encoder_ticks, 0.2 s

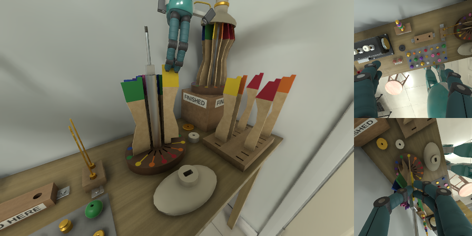R joints 109 56 -87 86 -63 80 57, 506 -123 1037, -6 18 -98, -99 11 8, 0, tips 0 -8 145, 12 8 146, -12 7 146. L joints 94 97 -54 121 -63 102 -39, 340 322 1127, 1 -1 -100, 0 -100 1, 126, tips 0 75 145, 12 -74 147, -12 -74 147. Torso joints 473. Base. Head -19 27. Camera 194 -30 1054, 84 -29 -45, -32 -95 0
3293,2688,1056,3028,1326,2957,2695,0,0,-8,145,12,8,146,-12,7,146,3113,3156,1434,3424,1326,3210,1604,126,0,75,145,12,-74,147,-12,-74,147,473,0,0,2048,1833,2355

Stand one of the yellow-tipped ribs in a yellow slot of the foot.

3295,2691,1049,3032,1328,2952,2692,0,0,11,134,12,-7,139,-12,-7,139,3112,3156,1434,3424,1326,3210,1604,126,0,75,145,12,-74,147,-12,-74,147,473,0,0,2048,1834,2354
